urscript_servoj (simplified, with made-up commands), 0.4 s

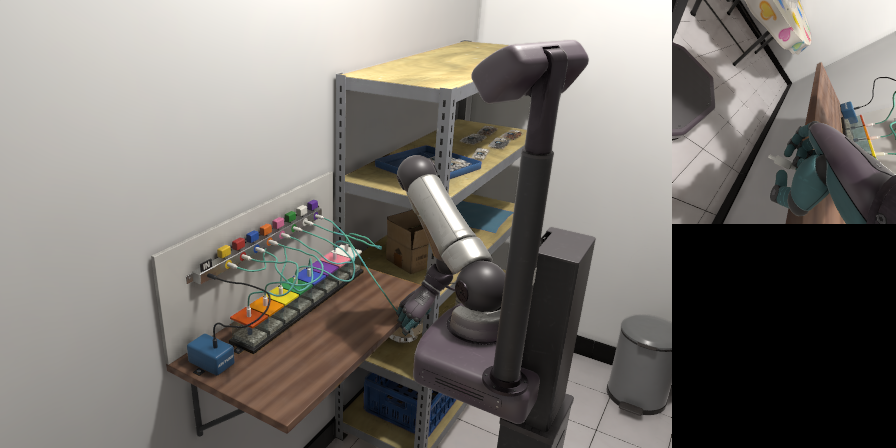R joints 33 62 -28 106 -110 -69 -25, 341 -222 829, 34 -2 -94, 5 100 0, 11, tips 17 29 106, 18 65 107, 6 43 74, -10 41 66, -22 39 59. Torso joints 760. Base. Camera -328 1153 1854, 51 -76 -41, -83 -56 0
servoj([0.5789, 1.0906, -0.4877, 1.8456, -1.9220, -1.2059, -0.4373])
rq_move(227)
set_thumb([0.017, 0.029, 0.106])
set_index([0.018, 0.065, 0.107])
set_middle([0.006, 0.043, 0.074])
set_ring([-0.010, 0.041, 0.066])
set_little([-0.022, 0.039, 0.059])
set_torso([0.760])
set_base([0.000, 0.000, 0.0000])

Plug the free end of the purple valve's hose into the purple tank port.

servoj([0.5798, 1.0903, -0.4873, 1.8465, -1.9205, -1.2052, -0.4391])
rq_move(245)
set_thumb([0.017, 0.034, 0.106])
set_index([0.018, 0.061, 0.107])
set_middle([0.006, 0.043, 0.073])
set_ring([-0.010, 0.041, 0.065])
set_little([-0.021, 0.039, 0.060])
set_base([0.000, 0.000, 0.0001])
